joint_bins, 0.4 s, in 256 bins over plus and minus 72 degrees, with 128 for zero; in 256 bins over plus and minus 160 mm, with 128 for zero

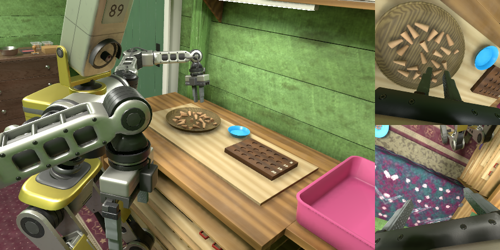R joints 160 75 -132 117 -65 106 -141, 318 -347 254, 0 0 -100, 0 100 0, 110. L joints 80 111 -77 90 -75 87 47, 262 597 134, 18 -14 -97, 90 -37 22, 24. Torso joints 341. Base. Camera 487 -716 636, -18 88 -43, 97 23 6

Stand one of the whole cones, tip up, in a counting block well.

128 128 128 128 128 128 128 255 121 128 120 124 141 118 180 57 128 128 128 128
